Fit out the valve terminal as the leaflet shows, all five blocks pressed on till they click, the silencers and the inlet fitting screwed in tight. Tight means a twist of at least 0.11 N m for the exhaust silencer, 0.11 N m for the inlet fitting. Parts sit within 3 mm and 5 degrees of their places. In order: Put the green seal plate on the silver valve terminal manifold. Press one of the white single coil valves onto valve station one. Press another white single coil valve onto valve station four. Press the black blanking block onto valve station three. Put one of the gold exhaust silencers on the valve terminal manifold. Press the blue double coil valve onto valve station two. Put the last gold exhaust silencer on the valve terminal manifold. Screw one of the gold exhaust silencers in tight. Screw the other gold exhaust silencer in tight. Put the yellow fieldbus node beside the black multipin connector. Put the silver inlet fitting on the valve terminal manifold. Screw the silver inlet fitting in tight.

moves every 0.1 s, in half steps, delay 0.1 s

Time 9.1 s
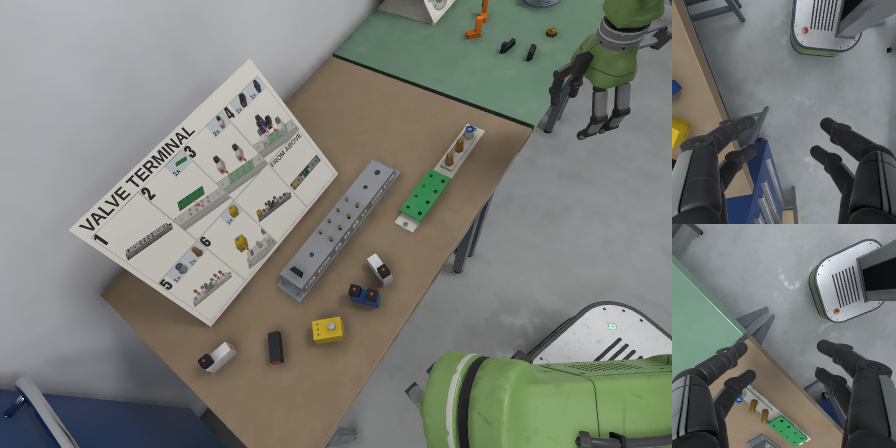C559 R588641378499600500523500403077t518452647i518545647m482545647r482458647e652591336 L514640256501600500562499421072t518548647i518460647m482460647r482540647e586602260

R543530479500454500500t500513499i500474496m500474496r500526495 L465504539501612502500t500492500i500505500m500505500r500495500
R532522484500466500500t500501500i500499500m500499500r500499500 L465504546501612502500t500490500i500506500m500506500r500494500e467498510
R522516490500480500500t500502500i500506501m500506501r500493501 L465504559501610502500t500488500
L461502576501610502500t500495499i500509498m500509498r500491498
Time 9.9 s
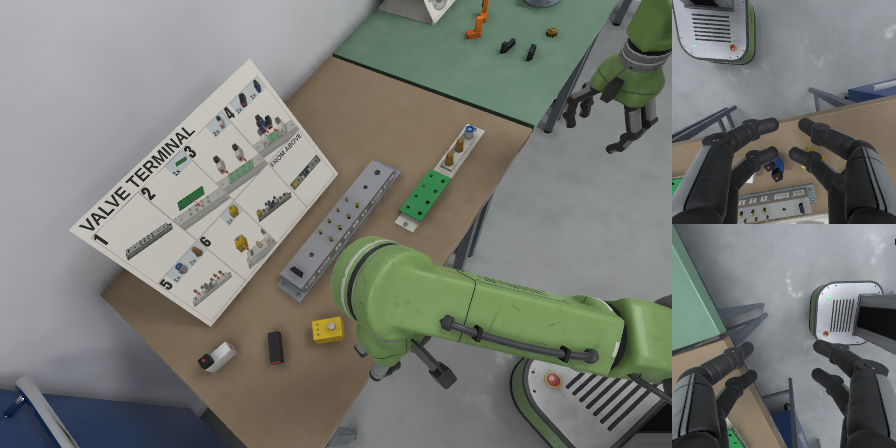C559 R597649373500600500557500418066t518459647i518541647m482541647r482459647e661595330 L497642284501600500415501448025t518524645i518484644m482484644r482516644e570598267

L460502603501610502500
L461502600503608501500
L461500596503604503500
L463500590503600503500
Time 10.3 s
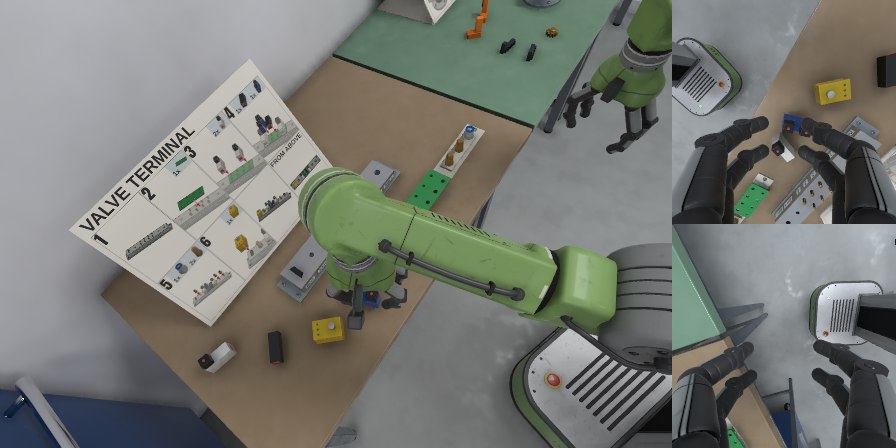C559 R597649373500600500557500418066t518459647i518541647m482541647r482459647e661595330 L489643302502600499401502513035t518526646i518475646m482475646r482525646e559593276

L467500584503592503500i500499500
L470500576503582503500m500499500
L474500566502572504500
L479500557501562502500e470488535
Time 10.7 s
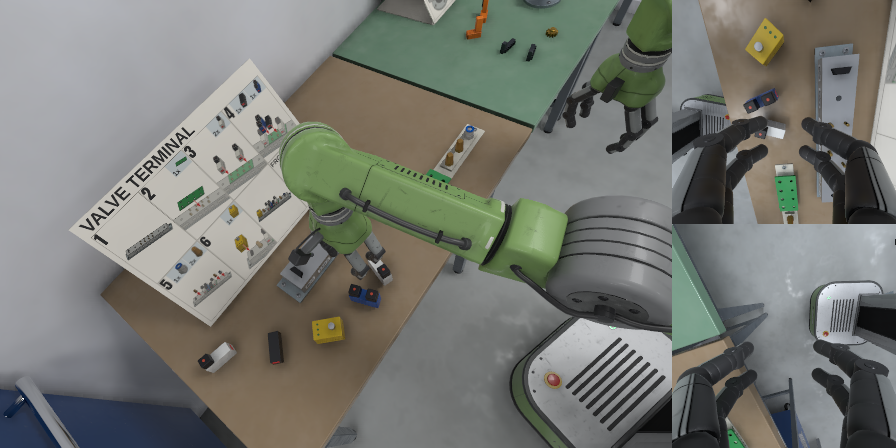C559 R597649373500600500557500418066t518459647i518541647m482541647r482459647e661595330 L480643322501600499435501576037t518527646i518473646m482473646r482526646e550587286

L483500545503550501500e473496529
Re497506503 L488500533503538501500e481502521
L494498520501524502500e490502513
L499498507501510502500
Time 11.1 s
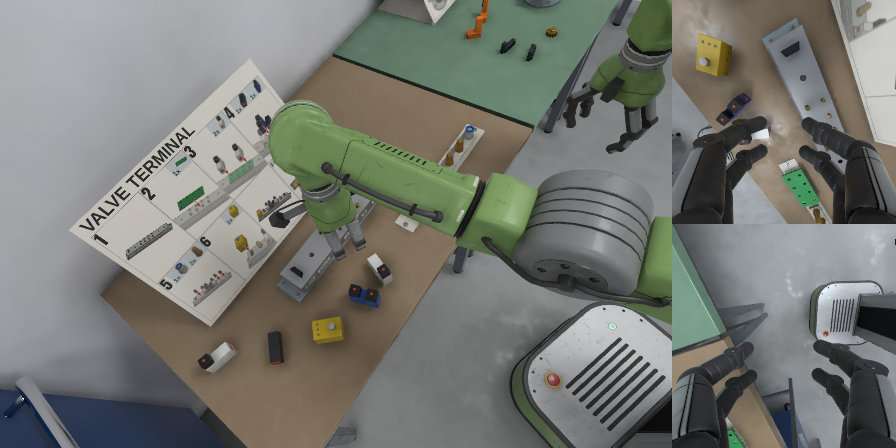C559 R597649373500600500557500418066t518459647i518541647m482541647r482459647e661597330 L477644330501600499463501593037t518527646i518473646m482473646r482526646e544585292

hold
hold
L504498498
hold
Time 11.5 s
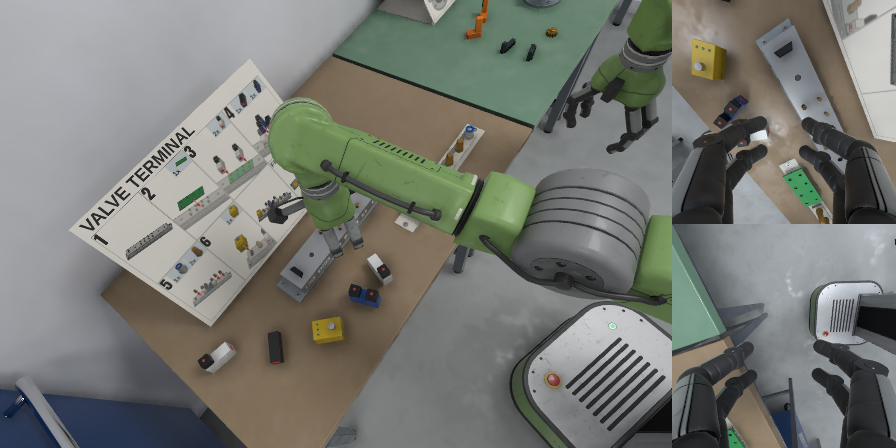C559 R597649373500600500557500418066t518459647i518541647m482541647r482459647e661597330 L476644331500600500465500594037t518527646i518473646m482473646r482526646e543585293

hold
R504498500 L506496499
R506498499
hold
R504500498
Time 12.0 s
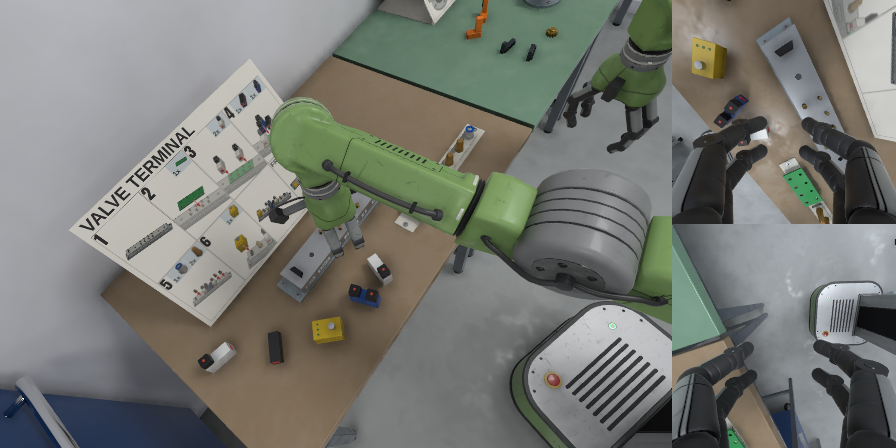C559 R598649373500600500557500418066t518459647i518541647m482541647r482459647e661597330 L477644331500600500465500594037t518527646i518473646m482473646r482526646e544586293

hold
B501501501
B506505506
B516513516
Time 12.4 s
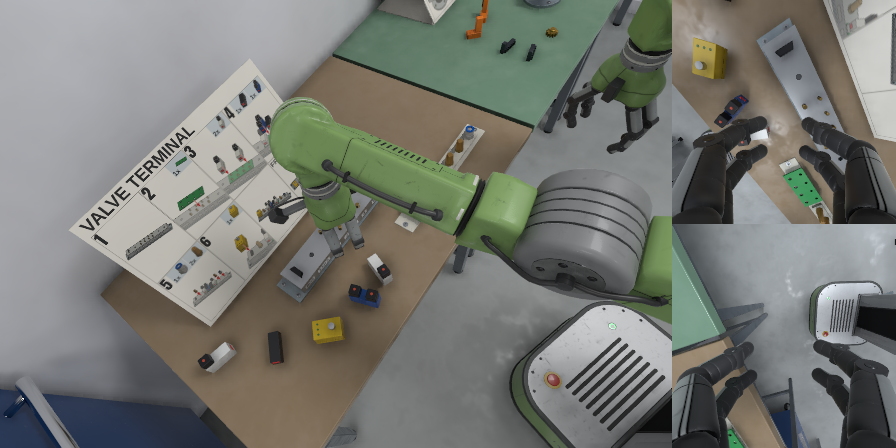C559 R597649373500600500557500418066t518459647i518541647m482541647r482459647e661597330 L477644331500600500465500594037t518527646i518473646m482473646r482526646e544586293

B528523527
B537532536
B544538543
B548541547
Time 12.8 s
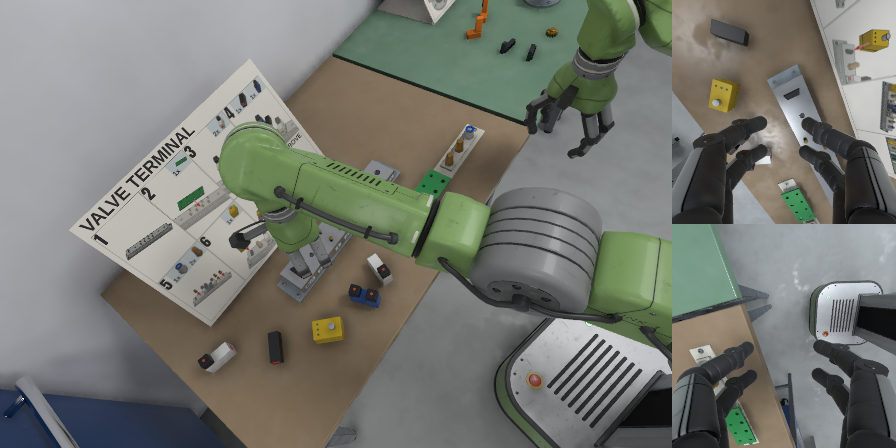C559 R575649373499600499564500423066t518459647i518541647m482541647r482459647e644597334 L458643320500600500457500591037t518527646i518473646m482473646r482526646e530585289

B549542548
B547541547
B542537543
B535530535
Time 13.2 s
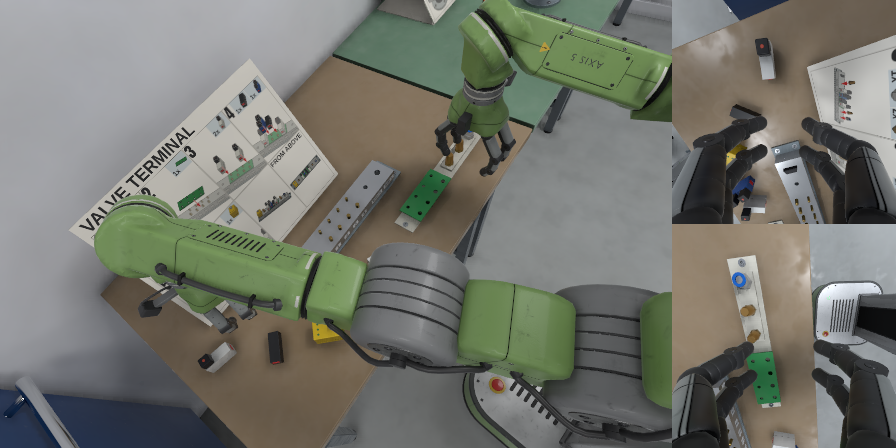C559 R535649367500600500573500432066t518459647i518541647m482541647r482459647e611597339 L427644300501600500446501584037t518527646i518473646m482473646r482526646e504586278

B526522525
B516513515
L510494503
hold
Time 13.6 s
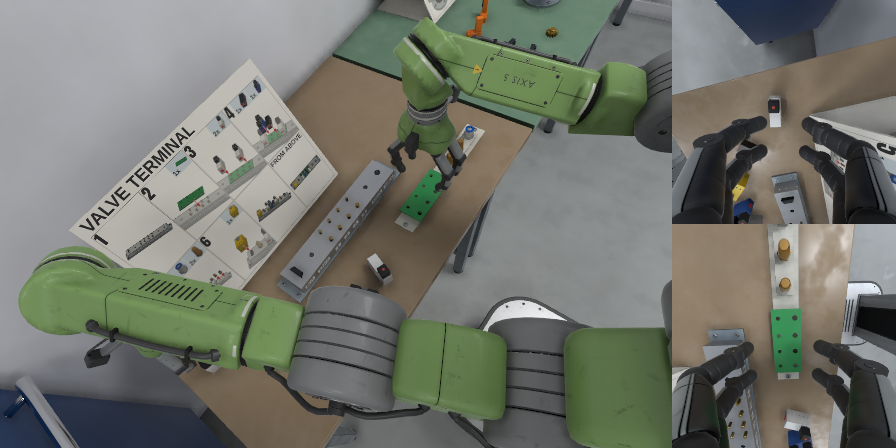C559 R517649362501600500578499437066t518459647i518541647m482541647r482459647e592597339 L413644288501600500440500580037t518527646i518473646m482473646r482526646e490586270

hold
hold
hold
hold
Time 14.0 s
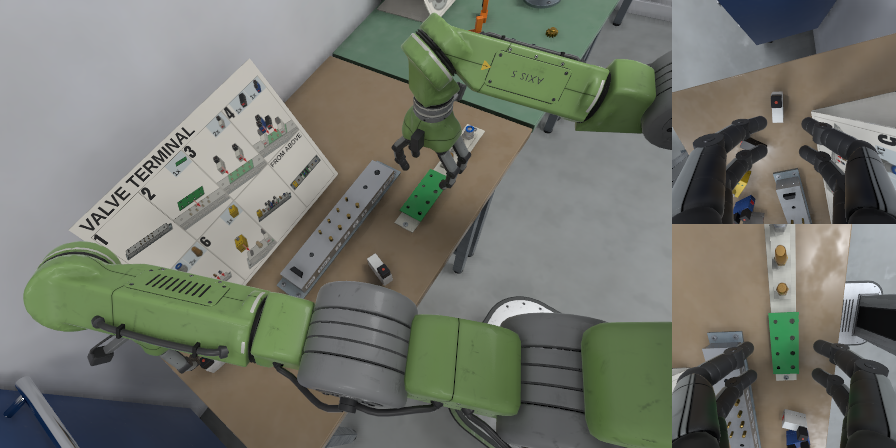C559 R520648363500600500578500437066t518459647i518541647m482541647r482459647e592597339 L415643289500600500440500580037t518527646i518473646m482473646r482526646e490586270

hold
hold
hold
hold
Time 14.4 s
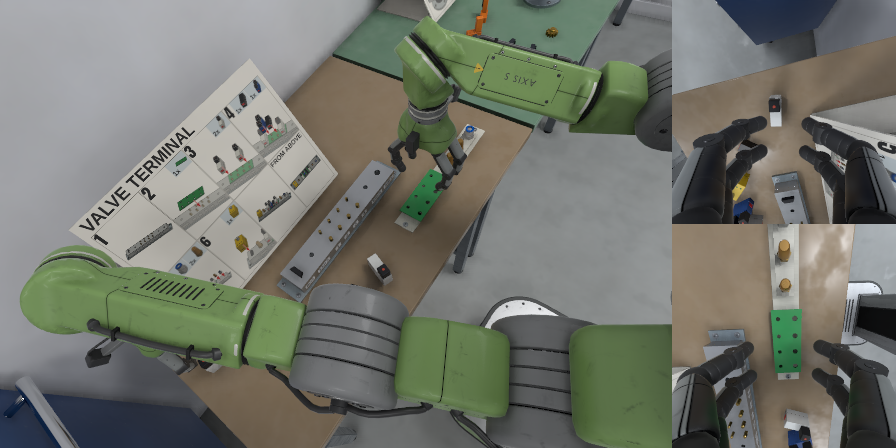C559 R518649363500600500578500437066t518459647i518541647m482541647r482459647e591597339 L414644288500600500440500580037t518527646i518473646m482473646r482526646e489586270

hold
hold
hold
hold
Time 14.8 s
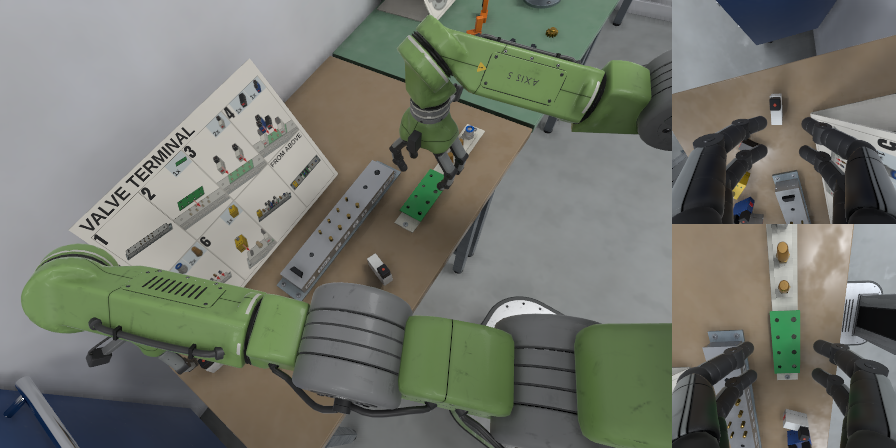C559 R519649363500600500578500437066t518459647i518541647m482541647r482459647e591597339 L414644288500600500440500580037t518527646i518473646m482473646r482526646e489586270

hold
R501522494
R500548488500498500500
R500566488
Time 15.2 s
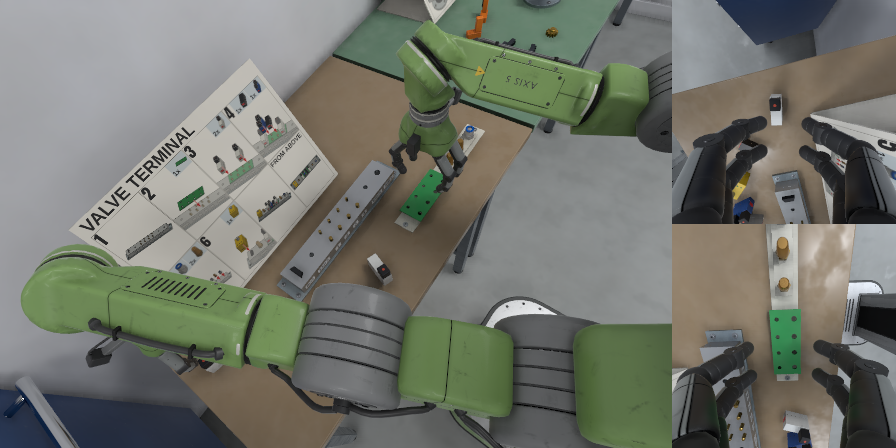C559 R518650362500600500578500437066t518459647i518541647m482541647r482459647e591598339 L414644288500600500440500580037t518527646i518473646m482473646r482526646e489586270

R499568492500498502500
R501558496
R504542499
R504524499
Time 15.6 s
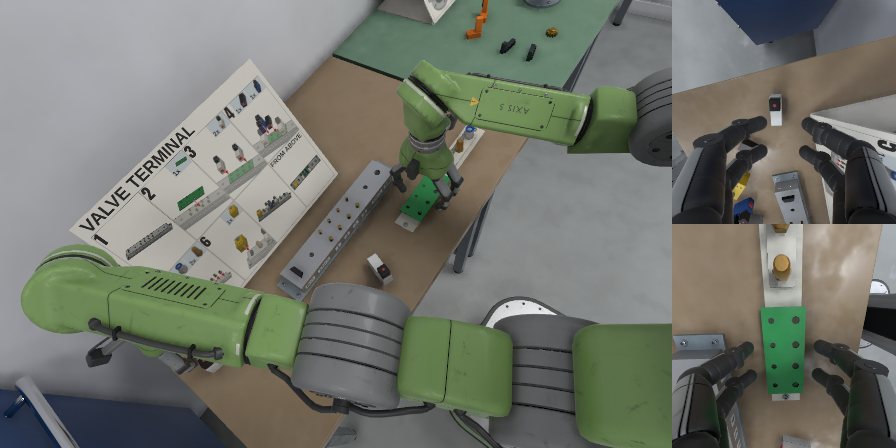C559 R518664360500600499578500438066t518459647i518541647m482541647r482459647e592604338 L414644288500600500440500580037t518527646i518473646m482473646r482526646e489586270

R504512501
hold
R502500500
hold
hold
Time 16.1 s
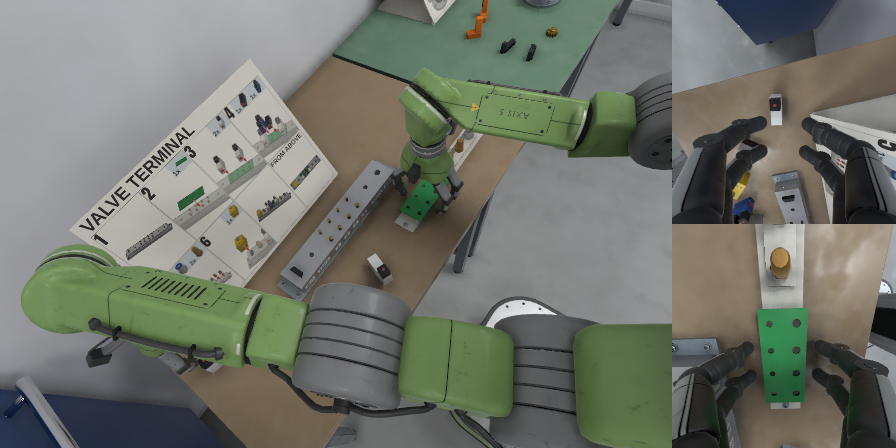C559 R518667360500600500578500438066t518459647i518541647m482541647r482459647e592606338 L414644288500600500440500580037t518527646i518473646m482473646r482526646e489586270

hold
Rt500506500i500494500m500494500r500506500 L505524489500496500500
Rt500511500i500489500m500489500r500511500 L505552479500494500500
Rt500512500i500488500m500488500r500512500 L505578477500492500500
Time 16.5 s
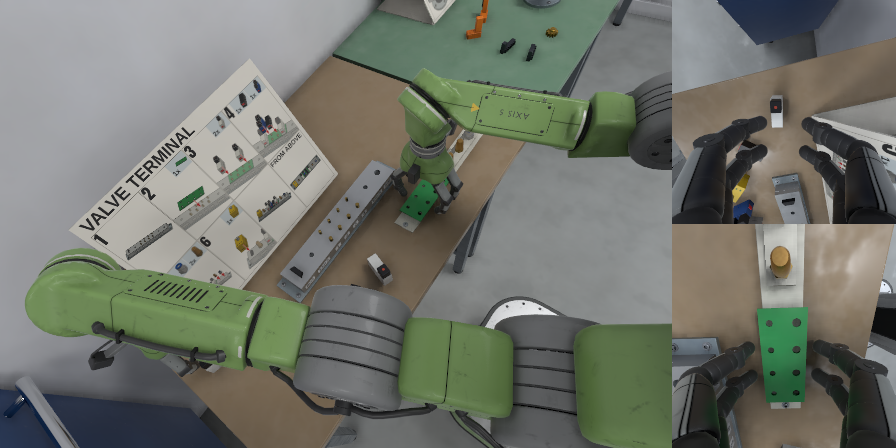C559 R518667360500600500578500438060t518462647i518539647m482539647r482462647e592606338 L415647287501600500439501579037t518527646i518473646m482473646r482526646e490586270

Rt500503499i500495499m500495499r500505499 L504580483500494502500
Rt500506498i500490498m500490498r500510498 L505572491
Rt500511497i500484496m500484496r500515496 L504552497
Rt500513497i500483496m500483496r500517496 L502528500
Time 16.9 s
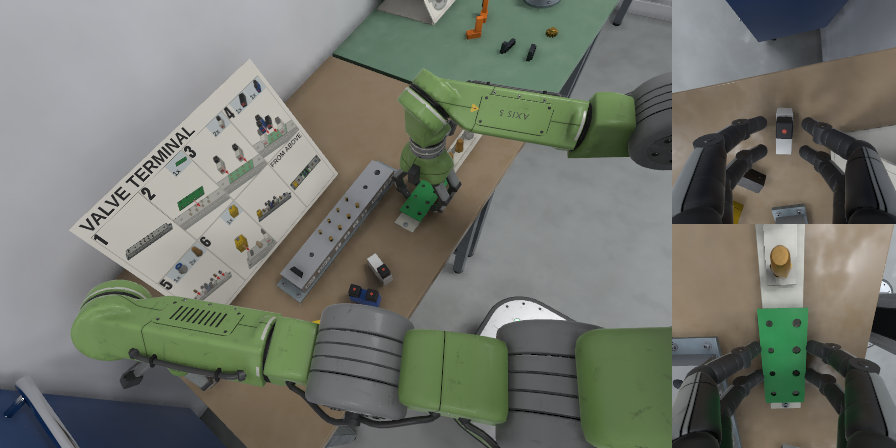C559 R518667360500600500578500438047t518468646i518532646m482531646r482469646e592606338 L415661284501600500437501577038t518527646i518473646m482473646r482526646e490594268

L504514501
hold
L504500499
hold
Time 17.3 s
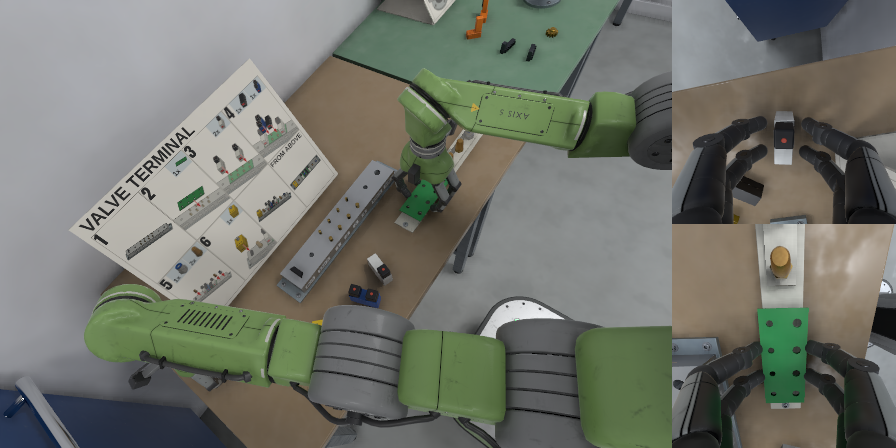C559 R518667360500600500578500438045t518470646i518531646m482531646r482470646e592606338 L415666284500600500437500577038t518527646i518473646m482473646r482526646e490596268

R502498502
R502486502
R500470500
R489456495
R477450491
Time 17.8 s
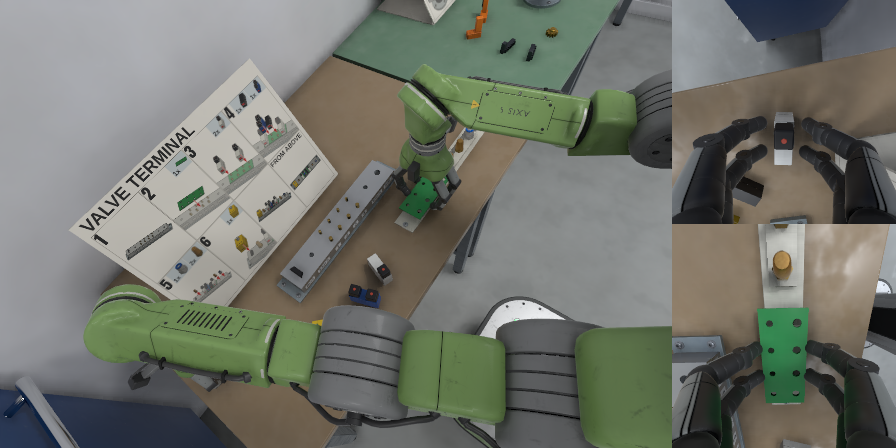C559 R518664360499600500578500438045t518470646i518531646m482531646r482470646e592605338 L415666284500600500437500577038t518527646i518473646m482473646r482526646e490596268

R450456486
R427468479
R406480474500498500500
R395486469
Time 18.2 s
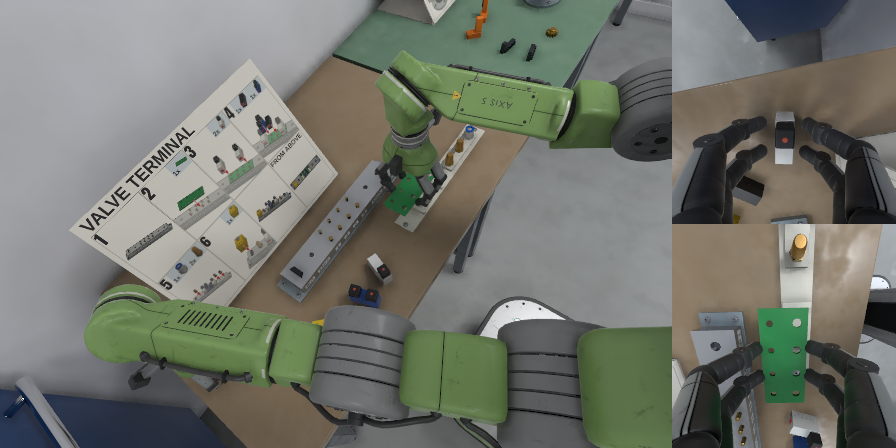C559 R508656358500600500578500438045t518470646i518531646m482531646r482470646e583601339 L415665284500600500437500577038t518527646i518473646m482473646r482526646e490596268

R391490470
R393490470500500502500
R408494474
R426498477
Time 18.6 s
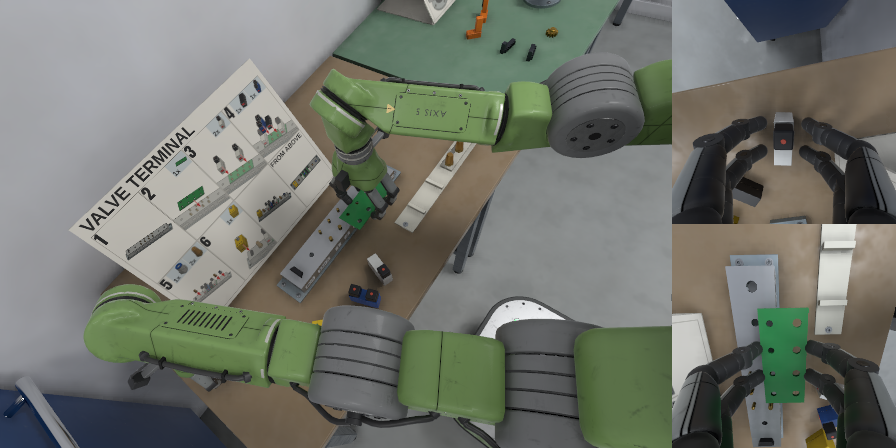C559 R486654352501600500579499439045t518470646i518531646m482531646r482470646e562595340 L415666284500600500437500577038t518527646i518473646m482473646r482526646e491596268

R450504484
R468508490e467504498 Le496496501
R487510496
R498508500
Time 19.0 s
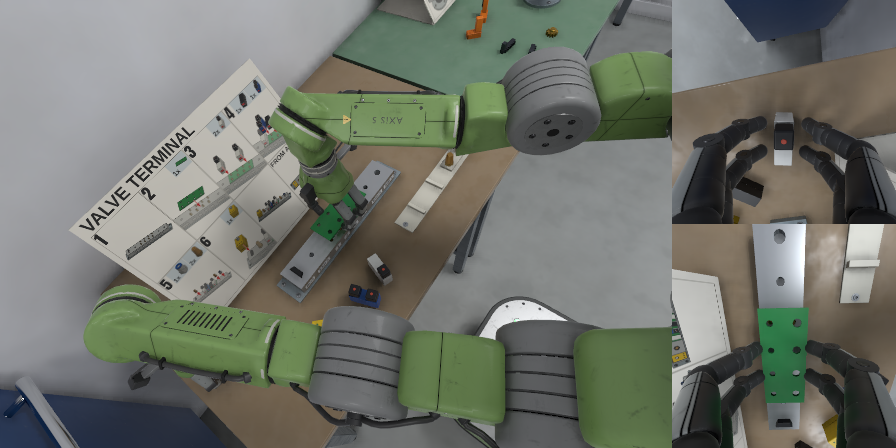C559 R473655348501600500579499439045t518470646i518531646m482531646r482470646e550591339 L415666284500600500437500577038t518527646i518473646m482473646r482526646e491596268

hold
hold
R504500499
hold
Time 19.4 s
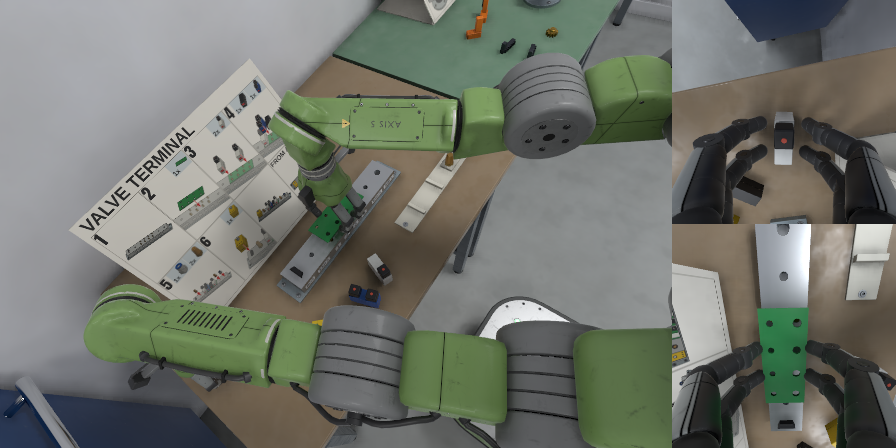C559 R473656348500600500579500439045t518470646i518531646m482531646r482470646e550592339 L415666284500600500437500577038t518527646i518473646m482473646r482526646e491596268

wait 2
R504510499
R506520499
R506520499
R504510501
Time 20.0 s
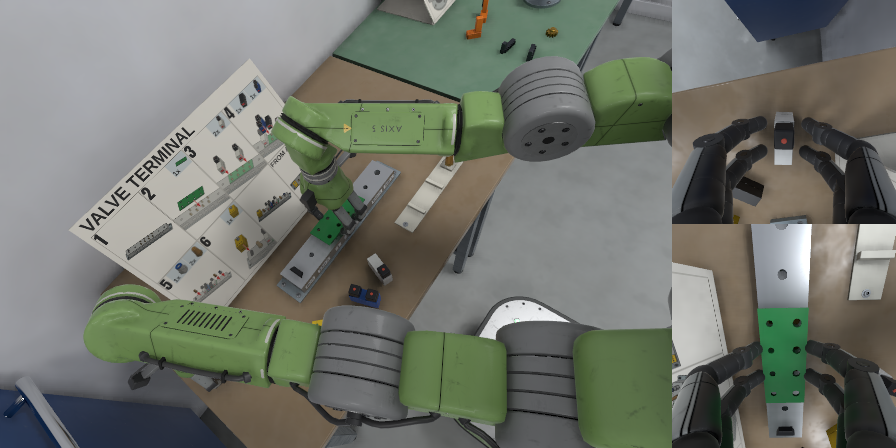C559 R473659348500600500579500439045t518470646i518531646m482531646r482470646e550594339 L415666284500600500437500577038t518527646i518473646m482473646r482526646e491596268

R504506501
R504504499
R502502500
R502500500
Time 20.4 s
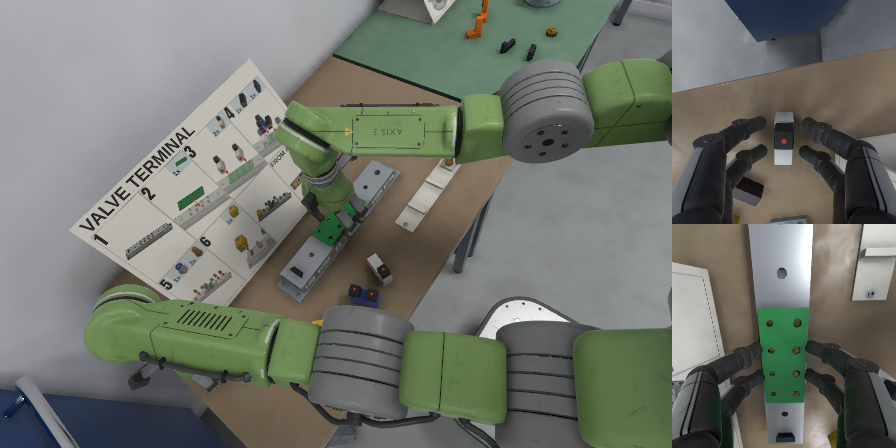C559 R473661348500600500579500439045t518470646i518531646m482531646r482470646e550595339 L415666284500600500437500577038t518527646i518473646m482473646r482526646e491596268

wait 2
Rt500505499i500492498m500492498r500508498 Lt500495500i500505500m500505500r500495500
Rt500501500i500499500m500499500r500501500 Lt500489500i500511500m500511500r500489500
Rt500499500i500501500m500501500r500499500 Lt500489500i500512500m500512500r500489500
Rt500498500i500501500m500502500r500499500 Lt500496499i500507498m500507498r500493498
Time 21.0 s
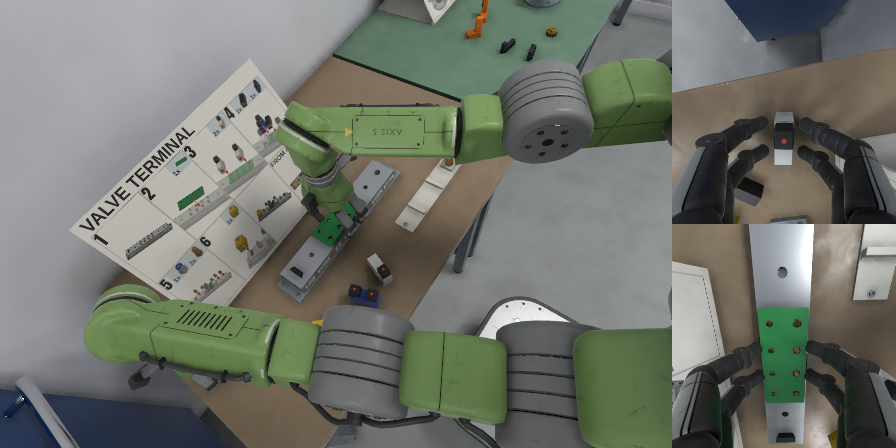C559 R473661348500600500579500439046t518469646i518531646m482531646r482469646e550595339 L415666284500600500437500577029t518522646i518477647m482477647r482522647e491596268

Rt500498500i500502500m500502500r500498500 Lt500485493i500523490m500523490r500477490
Rt500497500i500503500m500503500r500497500 Lt500476487i500534481m500534481r500466481
Rt500494500i500506500m500506500r500493500 Lt500471484i500539476m500539476r500460475
Rr500494500 Lt500469483i500541473m500541473r500458472
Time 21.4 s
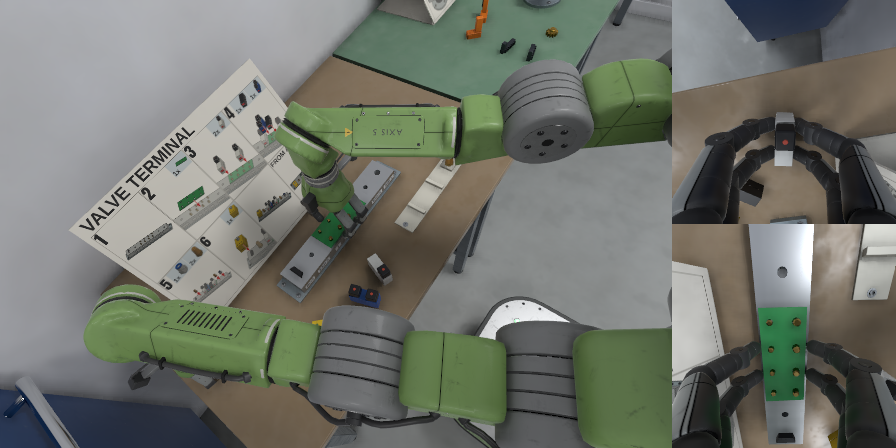C559 R473661348500600500579500439051t518467646i518534646m482534646r482467646e550595339 L415666284500600500437500577014t518515645i518485645m482485645r482515645e491596268

hold
Lt500471483r500459473
Lt500472484i500540475m500540475r500460475
hold
R504490501 Lt500472485i500539476m500539476r500461476
R504478499
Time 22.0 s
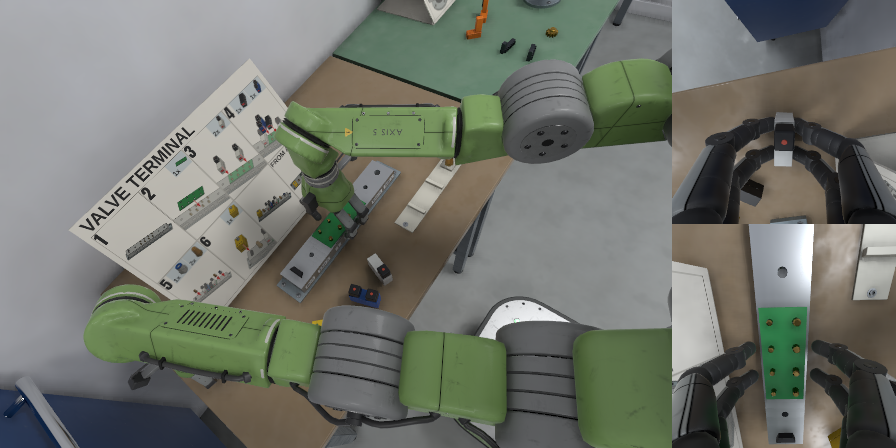C559 R473661348500600500579500439061t518462646i518539646m482539646r482461646e550595339 L415666284500600500437500577013t518514645i518485645m482485645r482514645e491596268

R506462501500496500500
R515448504500488500500 Lt500473486i500538477m500538477r500462477
R530444514500470500500
R551454521500446500500 Lt500474486i500537478m500537478r500463478
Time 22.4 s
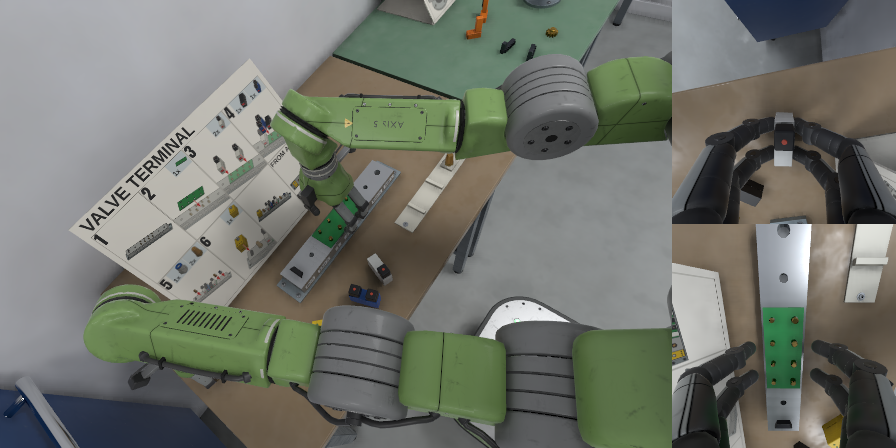C559 R474654348500600500581500442061t518462646i518539646m482539646r482461646e551592339 L415666284500600500437500577013t518514645i518485645m482485645r482514645e491596268

R566466530500428500500
R577476534500416498500 Lr500464478
R577482536502414498500 L506486503i500536479m500536479
R575486534502418498500 L509466507500504500500
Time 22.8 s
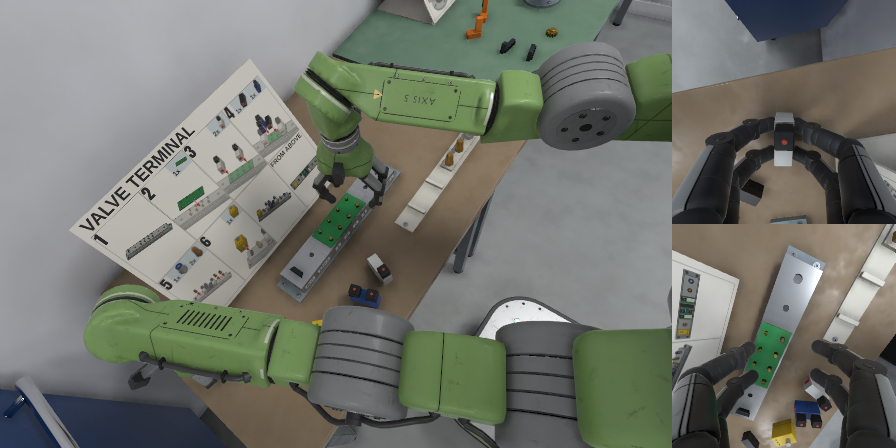C559 R485646354499600500599501483061t518462646i518539646m482539646r482461646e562592341 L415666284500600500437500577013t518514645i518485645m482485645r482514645e490596268

R566488530502426498500 L525454525500518500500
R560488526500434498500e539500505 L551456552500536500500
R549490522500446498500e529512504 L574466575500554500500
R539492517500460498500 L587472591500564500500
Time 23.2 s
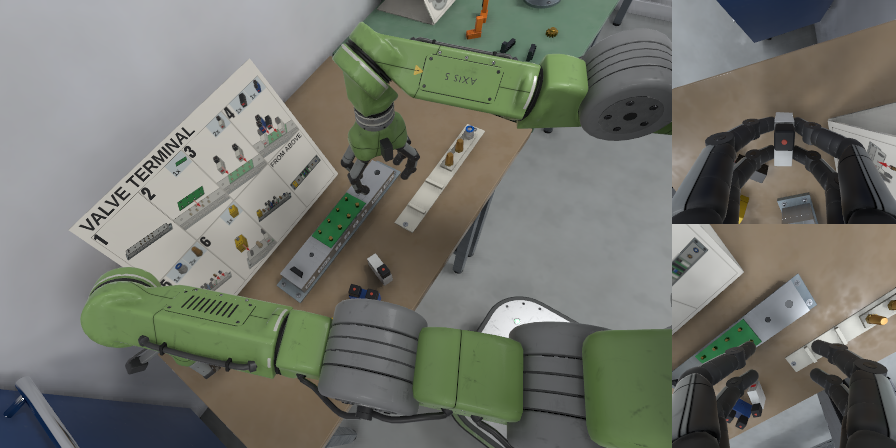C559 R498644360499600500593501536061t518462646i518539646m482539646r482461646e574591341 L419659289500600500447500585013t518514645i518485645m482485645r482514645e495595270

R526498511502476498500e508510503 L594480599500568498500
L594482599500570498500
R504498501500498498500 L594482599500570498500
L594482599500570498500
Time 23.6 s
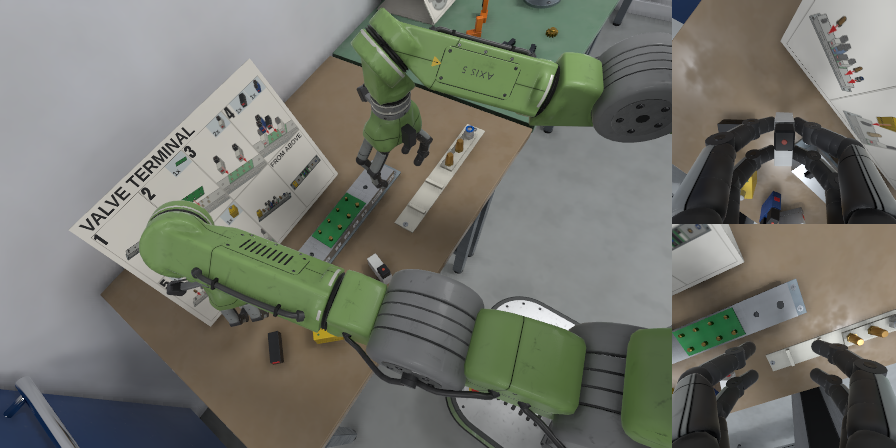C559 R504643362500600501585500553061t518462646i518539646m482539646r482461646e577593342 L437654308499600500490500600013t518514645i518485645m482485645r482514645e507595276

R502498500500500500500 L591482597500568498500
L587484591502564498500
L577488579502556498500
L565492564502546498500
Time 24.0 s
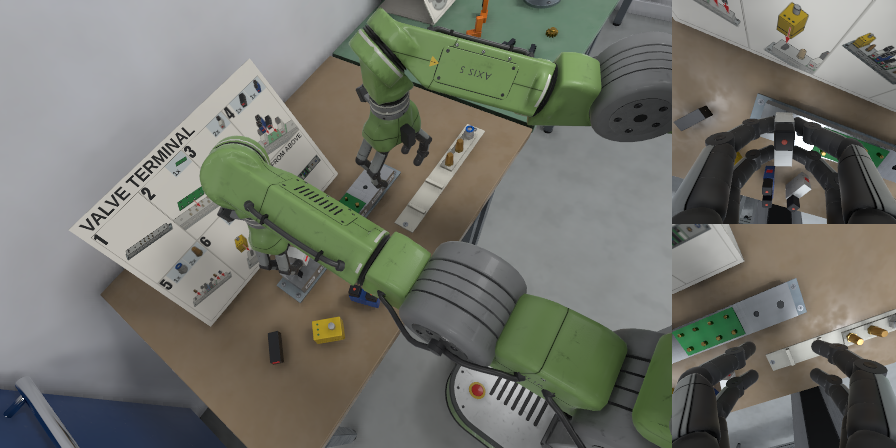C559 R504643362500600500585500553061t518462646i518539646m482539646r482461646e577593342 L453651326499600499532501595013t518514645i518485645m482485645r482514645e517593281

L546496546500534500500
L532504532500522500500
L518508518502514500500
L509508507
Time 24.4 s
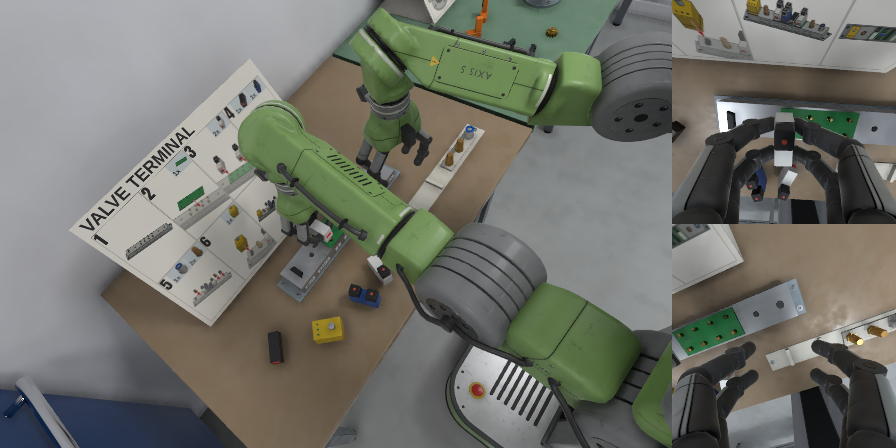C559 R504643362500600500585500553061t518462646i518539646m482539646r482461646e577593342 L465650339499600499560501580013t518514645i518485645m482485645r482514645e521593285

hold
L502502498
hold
hold
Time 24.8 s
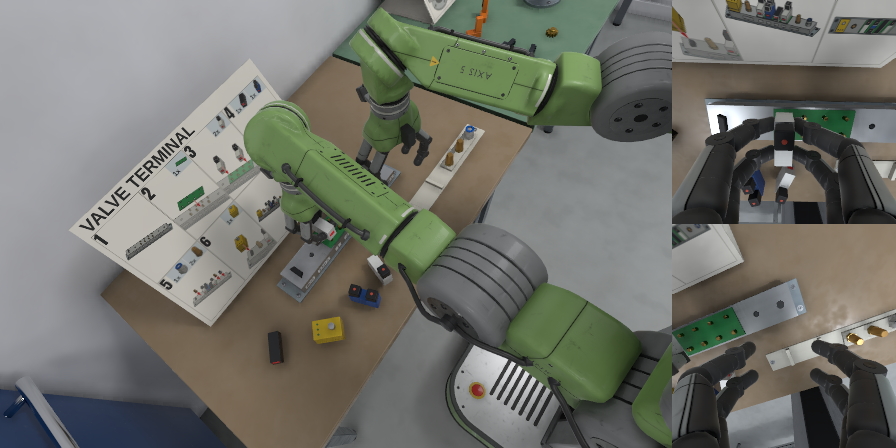C559 R504643362500600500585500553061t518462646i518539646m482539646r482461646e577593342 L466651340500600500562500579013t518514645i518485645m482485645r482514645e521594285

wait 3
R502498498 L502498498
hold
L500498498
hold
hold
Rt500503500i500497500m500497500r500503500 L504510497
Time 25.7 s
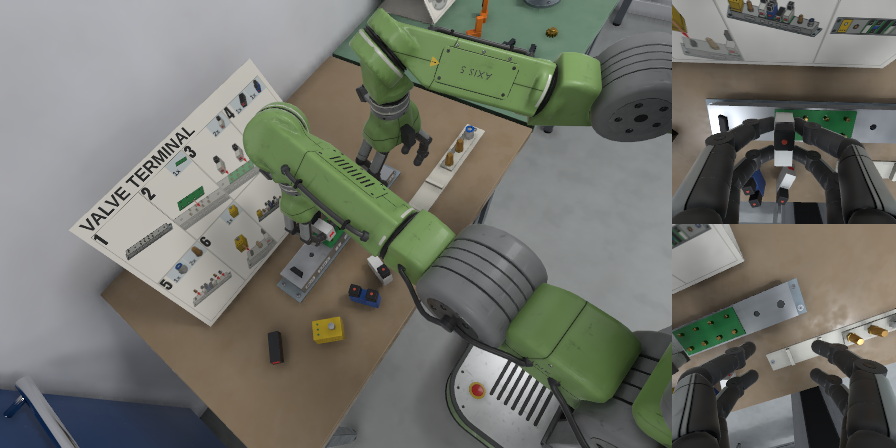C559 R504643362500600500585500553061t518462646i518539646m482539646r482461646e577593342 L466652339500600500562500579013t518514645i518485645m482485645r482514645e521594285

Rt500508500i500492500m500492500r500508500 L506522497
Rt500512500i500488500m500488500r500512500 L506526497
Rt500511500i500488500m500488500r500512500 L504520499
Rt500504499i500493499m500493499r500506499 L502516500
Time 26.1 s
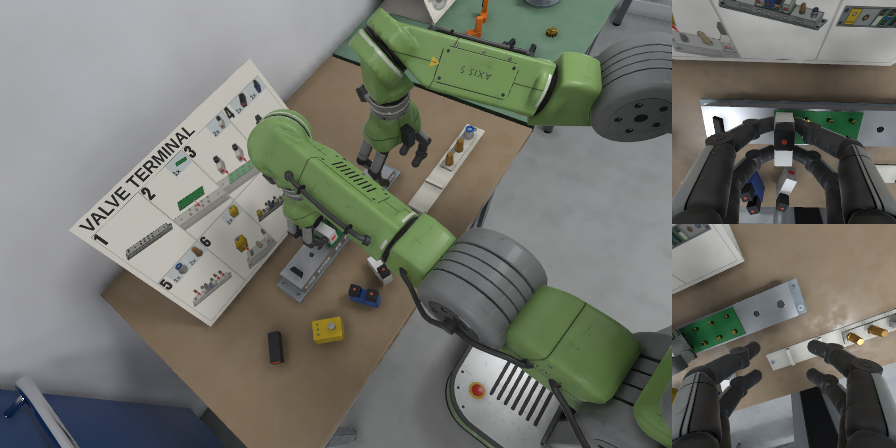C559 R504643362500600500585500553052t518467646i518534647m482534647r482465646e577593342 L466655339500600500562500579013t518514645i518485645m482485645r482514645e521596285

Rt500515495i500477493m500477493r500523493 L502524498
Rt500502500i500498500m500498500r500503500 L500522498
Rt500510498i500487496m500487496r500513497 L502528498500500498500
Rt500494503i500509503m500509503r500492503
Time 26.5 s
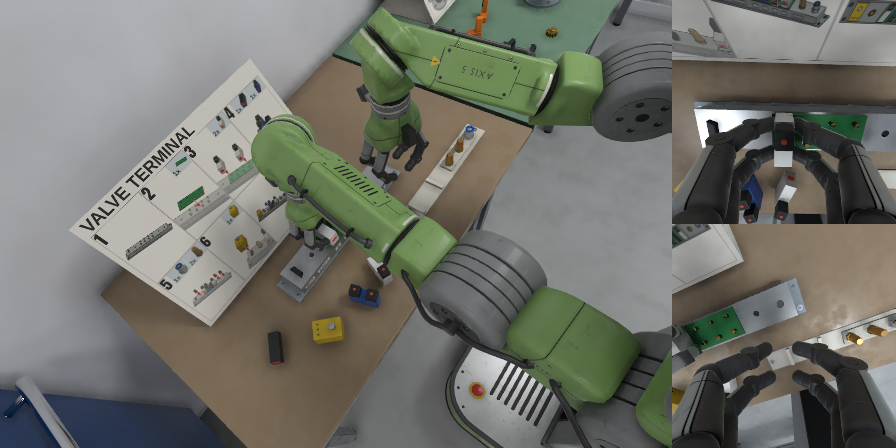C559 R504642362500600500585500553018t518482644i518515643m482515643r482484643e577593342 L466657339499600501562500579013t518514645i518485645m482485645r482514645e521597285

Li500537478m500537478
Rt500494502 L501516496
Rr500496501 L501506496i500538477r500463477
R498500500 L502500498
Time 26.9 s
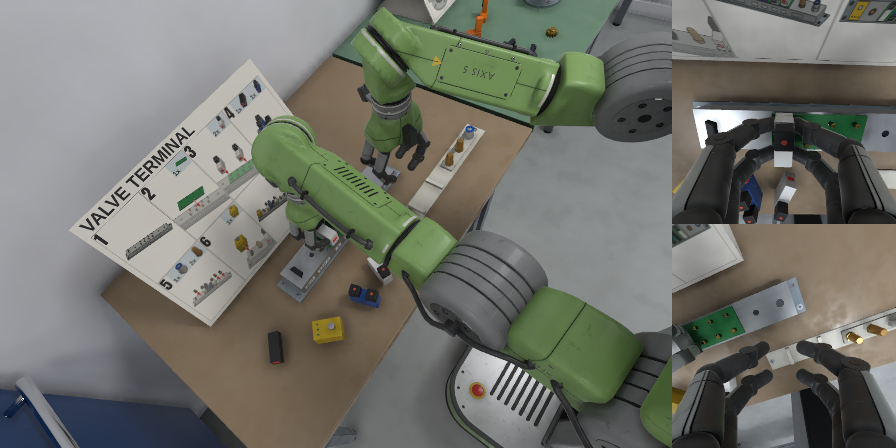C559 R504643362500600500585500553030t518476646i518523646m482523646r482478646e577593342 L466657339500600501562499579013t518514645i518485645m482485645r482514645e521597285

L502494498
hold
hold
L502494498
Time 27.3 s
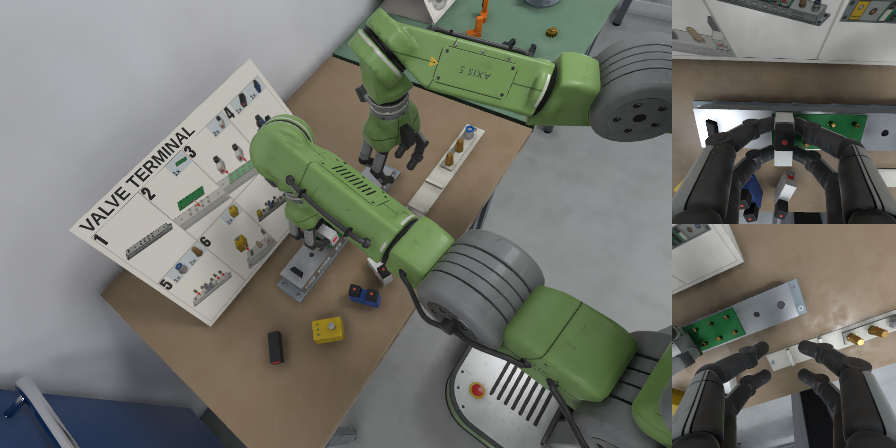C559 R503643362500600500585500553032t518476647i518524646m482524646r482476646e577593342 L466657339501600501562499579013t518514645i518485645m482485645r482514645e521597285

hold
Lt500486494i500521491m500521491r500479491
L502496498t499500500i500501500m500501500r500499500
Lt500501500i500499500m500499500r500501500
L502496498t500501500i500499500m500499500
L502484498t500501499i500499499m500499499r500501499
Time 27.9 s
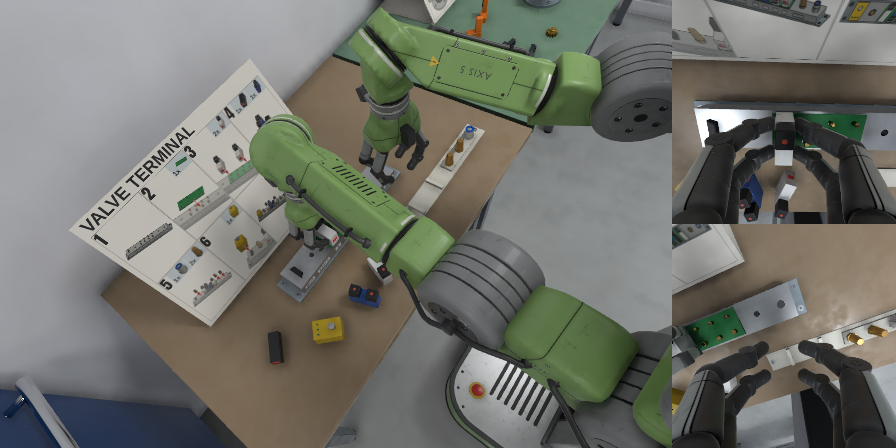C559 R503643362500600500585500553032t518476647i518524646m482524646r482476646e577593342 L466657339500600501562499579017t518517646i518484646m482483646r482517646e521596285

L502462498t500502499i500498499m500498499r500501499
L497442492500484500500t500509500i500491500m500491500r500509500
L491430479500456500500t500516501i500485501m500485501r500517500
L483440466498426500500t500519501i500481501m500481501r500520501
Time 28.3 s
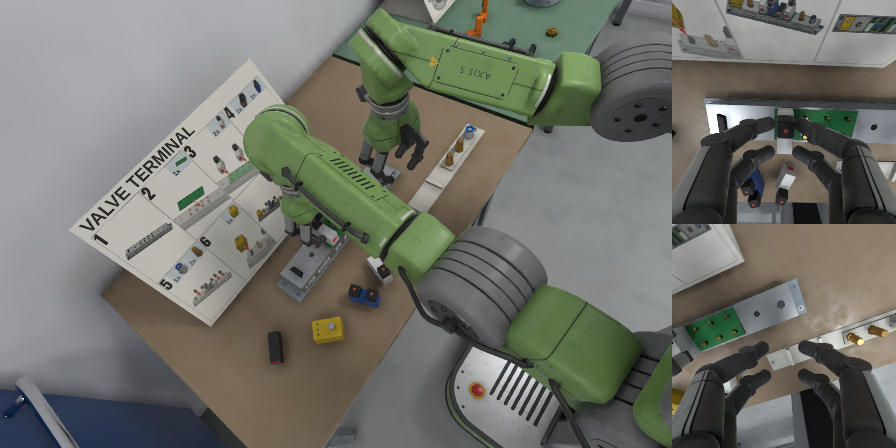C559 R503643362500600500585500553032t518476647i518524646m482524646r482476646e577593342 L466650339500600501559499581024t518520645i518481645m482480645r482519645e521594284

L478466454498404498500t500517501i500482501m500482501r500518501
R498502486 L475488449500392498500i500487501
R491506465 L473498447500390498500i500493500m500493500
R483512436 L475500449498390498500
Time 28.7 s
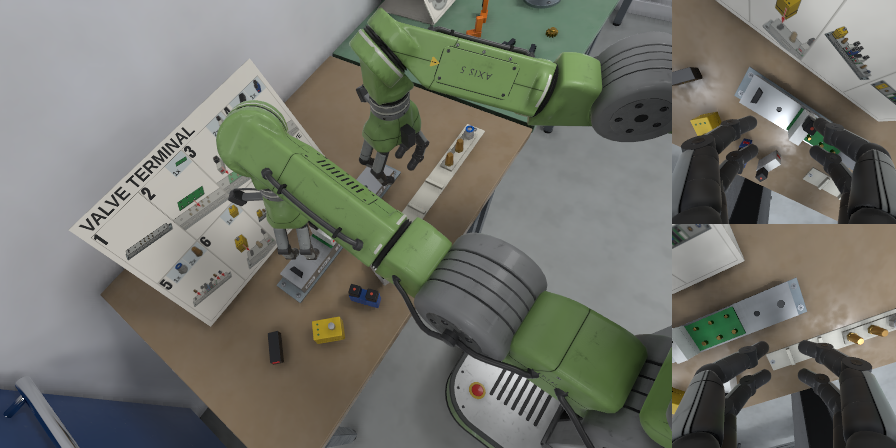C559 R503643361500600500585500553032t518476647i518524646m482524646r482476646e577593342 L461642331500600501501499600066t518542647i518460647m482460647r482541647e520593281

R476518408 L475500449498388498500
R469522389 L475500447498388500500
R468524383 L473498447498390500500
R471520391 L473498449500390500500
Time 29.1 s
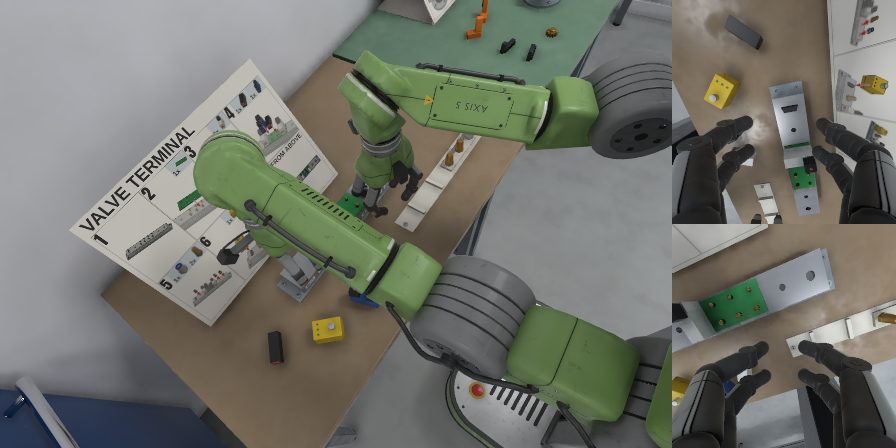C559 R498646345500600501585499553032t518476647i518524646m482524646r482476646e574595336 L455642320501600501429500571070t518543647i518457646m482457646r482543647e518597277

R476516408 L475498451500390500500
R483512430 L475500451498388500500
R490510451 L475498449498390498500
R494506471 L475498449500390498500e482508486
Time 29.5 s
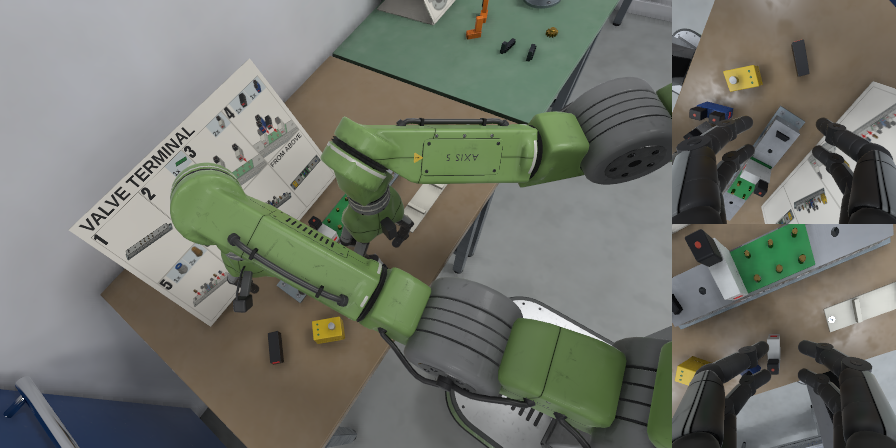C559 R493650325501600501585499553032t518476647i518524646m482524646r482476646e569597329 L450642310500600501400500500070t518543647i518457646m482457646r482543647e515601274

R498502484 L475498451500390500500e484504484
R501498492 L475498451498388500500e486500486
L475498449498388500500e486498486
L475500451498392500500e484498486
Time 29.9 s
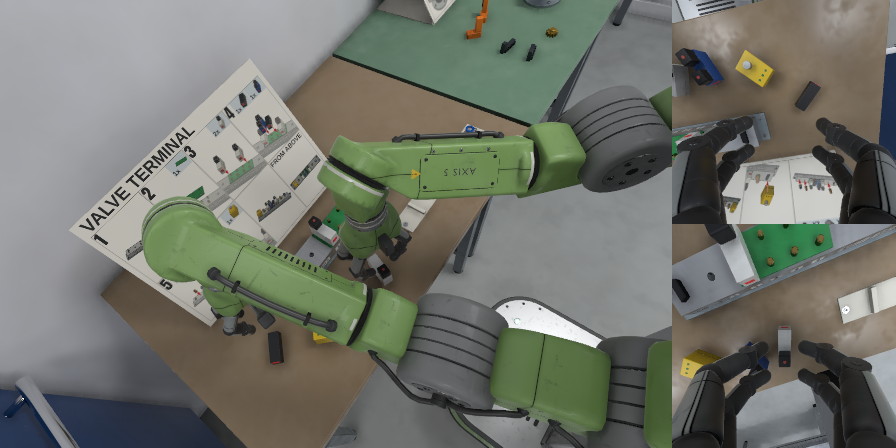C559 R491651321500600500585500553032t518476647i518524646m482524646r482476646e568598328 L444643299500600501430501429070t518543647i518457646m482457646r482543647e512603271

Re498498500 L478504453498398500500e484506486
L481510460500412500500
L486522470500430500500
R502500502 L491530481500454500500
